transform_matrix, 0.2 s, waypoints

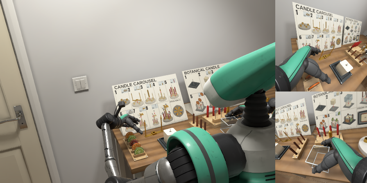R 503 -318 930, 12 76 -64, 99 -16 -1, 95, tips 15 -8 124, 21 101 126, 4 102 126, -12 102 122, -28 101 104. L 599 185 977, -14 -76 -64, -98 19 0, 96, tips 15 12 123, 21 -106 124, 4 -106 125, -13 -107 122, -28 -104 102. Base. Camera -393 475 1561, 89 -27 -35, -32 -94 -9
right matrix: 0.108 0.987 0.118 0.503 0.631 -0.160 0.759 -0.318 0.768 -0.008 -0.640 0.930; gripper: 0.095; thumb: 0.015 -0.008 0.124; index: 0.021 0.101 0.126; middle: 0.004 0.102 0.126; ring: -0.012 0.102 0.122; little: -0.028 0.101 0.104
left matrix: -0.120 -0.982 -0.144 0.599 -0.628 0.187 -0.755 0.185 0.769 -0.001 -0.639 0.977; gripper: 0.096; thumb: 0.015 0.012 0.123; index: 0.021 -0.106 0.124; middle: 0.004 -0.106 0.125; ring: -0.013 -0.107 0.122; little: -0.028 -0.104 0.102
base: 0.000 0.000 0.000

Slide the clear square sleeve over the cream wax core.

right matrix: 0.108 0.987 0.119 0.504 0.631 -0.161 0.759 -0.309 0.768 -0.008 -0.640 0.917; thumb: 0.015 -0.008 0.125; middle: 0.004 0.103 0.126
left matrix: -0.120 -0.982 -0.144 0.599 -0.628 0.187 -0.756 0.185 0.769 -0.001 -0.639 0.977
